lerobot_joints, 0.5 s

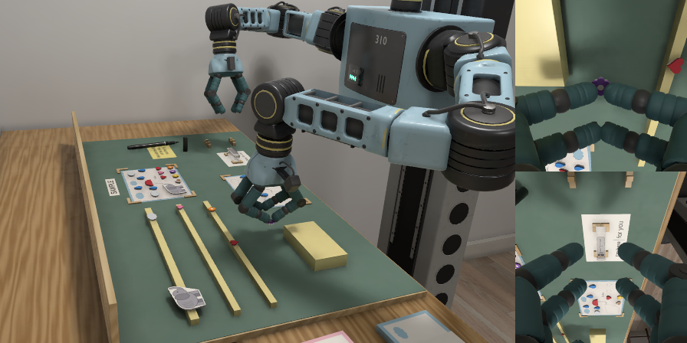R joints 104 92 -100 133 -76 84 40, 337 -277 132, -1 26 -97, -100 0 0, 28, tips 19 -22 131, 19 22 131, -19 22 131, -19 -22 131. L joints 70 54 -78 118 -101 87 63, 415 167 47, 1 -8 -100, 100 1 1, 4, tips 19 10 109, 19 -10 110, -19 -6 108, -19 7 108. Torso joints 635. Base. Camera 737 875 451, -36 -85 -37, -93 37 5
{"right_j1.pos": 104.4, "right_j2.pos": 92.1, "right_j3.pos": -99.5, "right_j4.pos": 132.9, "right_j5.pos": -75.7, "right_j6.pos": 84.3, "right_j7.pos": 40.5, "right_grip.pos": 25, "right_thumb_x.pos": 18.8, "right_thumb_y.pos": -22.3, "right_thumb_z.pos": 131.3, "right_index_x.pos": 18.6, "right_index_y.pos": 22.0, "right_index_z.pos": 131.0, "right_middle_x.pos": -18.6, "right_middle_y.pos": 21.7, "right_middle_z.pos": 131.3, "right_ring_x.pos": -18.6, "right_ring_y.pos": -21.7, "right_ring_z.pos": 131.3, "left_j1.pos": 69.9, "left_j2.pos": 53.8, "left_j3.pos": -77.9, "left_j4.pos": 117.5, "left_j5.pos": -100.9, "left_j6.pos": 87.4, "left_j7.pos": 62.7, "left_grip.pos": 3, "left_thumb_x.pos": 18.6, "left_thumb_y.pos": 9.5, "left_thumb_z.pos": 109.5, "left_index_x.pos": 18.6, "left_index_y.pos": -10.3, "left_index_z.pos": 109.9, "left_middle_x.pos": -18.6, "left_middle_y.pos": -6.5, "left_middle_z.pos": 108.3, "left_ring_x.pos": -18.6, "left_ring_y.pos": 6.7, "left_ring_z.pos": 108.3, "t1.pos": 635.3, "forward.pos": 0.0, "left.pos": 0.0, "turn_left.pos": 0.0}

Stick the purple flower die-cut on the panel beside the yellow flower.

{"right_j1.pos": 104.4, "right_j2.pos": 92.2, "right_j3.pos": -99.5, "right_j4.pos": 133.0, "right_j5.pos": -75.7, "right_j6.pos": 84.3, "right_j7.pos": 40.4, "right_grip.pos": 25, "right_thumb_x.pos": 18.8, "right_thumb_y.pos": -22.7, "right_thumb_z.pos": 131.5, "right_index_x.pos": 18.6, "right_index_y.pos": 21.7, "right_index_z.pos": 130.9, "right_middle_x.pos": -18.6, "right_middle_y.pos": 21.6, "right_middle_z.pos": 131.4, "right_ring_x.pos": -18.6, "right_ring_y.pos": -21.6, "right_ring_z.pos": 131.3, "left_j1.pos": 70.3, "left_j2.pos": 29.8, "left_j3.pos": -82.5, "left_j4.pos": 120.4, "left_j5.pos": -106.2, "left_j6.pos": 91.3, "left_j7.pos": 89.4, "left_grip.pos": 0, "left_thumb_x.pos": 18.6, "left_thumb_y.pos": 7.2, "left_thumb_z.pos": 107.5, "left_index_x.pos": 18.6, "left_index_y.pos": -5.6, "left_index_z.pos": 106.7, "left_middle_x.pos": -18.6, "left_middle_y.pos": -4.9, "left_middle_z.pos": 107.3, "left_ring_x.pos": -18.6, "left_ring_y.pos": 5.1, "left_ring_z.pos": 107.4, "t1.pos": 635.3, "forward.pos": 0.0, "left.pos": 0.1, "turn_left.pos": 0.0}
